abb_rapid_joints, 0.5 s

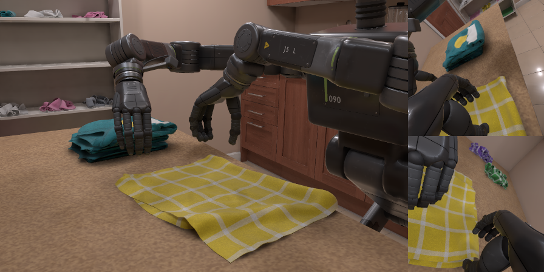R joints 100 46 -86 84 115 -62 -40, 568 -159 899, 1 6 -100, 30 95 6, 49, tips 15 15 124, 21 79 125, 4 79 125, -12 79 122, -28 81 109. L joints 101 19 -83 108 82 -63 21, 414 -93 910, -1 2 -100, -32 95 2, 49, tips 15 -15 124, 21 -79 125, 4 -79 125, -13 -79 121, -28 -81 109. Torso joints 186. Base. Camera 855 552 1122, -51 -82 -26, -85 53 -1
T_ROB_R: MoveAbsJ [100.3,45.8,-86.0,84.0,115.0,-62.4,-39.6], vmax, fine, tool0;
T_ROB_R: g_MoveTo 49.3;
T_ROB_R: Set_thumb [15.3,14.7,124.3];
T_ROB_R: Set_index [20.8,78.7,125.2];
T_ROB_R: Set_middle [4.1,79.2,125.2];
T_ROB_R: Set_ring [-12.4,79.2,121.5];
T_ROB_R: Set_little [-28.0,81.3,108.7];
T_ROB_L: MoveAbsJ [101.4,18.6,-83.2,107.9,82.3,-62.5,20.7], vmax, fine, tool0;
T_ROB_L: g_MoveTo 49.4;
T_ROB_L: Set_thumb [14.8,-14.8,124.2];
T_ROB_L: Set_index [21.1,-79.1,125.5];
T_ROB_L: Set_middle [3.7,-79.2,125.4];
T_ROB_L: Set_ring [-12.7,-79.1,121.5];
T_ROB_L: Set_little [-27.8,-81.0,109.2];
Set_torso [185.7];
Set_base [0.0,0.0,0.0];

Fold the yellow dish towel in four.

T_ROB_R: MoveAbsJ [95.7,39.9,-85.1,72.5,121.2,-68.8,-60.4], vmax, fine, tool0;
T_ROB_R: g_MoveTo 46.9;
T_ROB_R: Set_thumb [15.3,15.7,124.3];
T_ROB_R: Set_index [20.8,77.7,125.2];
T_ROB_R: Set_middle [4.1,78.7,125.2];
T_ROB_R: Set_ring [-12.5,79.0,121.5];
T_ROB_R: Set_little [-28.0,81.2,108.7];
T_ROB_L: MoveAbsJ [98.0,5.5,-87.1,95.5,84.7,-60.7,7.8], vmax, fine, tool0;
T_ROB_L: g_MoveTo 46.8;
T_ROB_L: Set_thumb [14.9,-16.1,124.2];
T_ROB_L: Set_index [21.1,-78.2,125.5];
T_ROB_L: Set_middle [3.7,-78.7,125.3];
T_ROB_L: Set_ring [-12.7,-79.4,121.4];
T_ROB_L: Set_little [-27.8,-80.4,109.2];
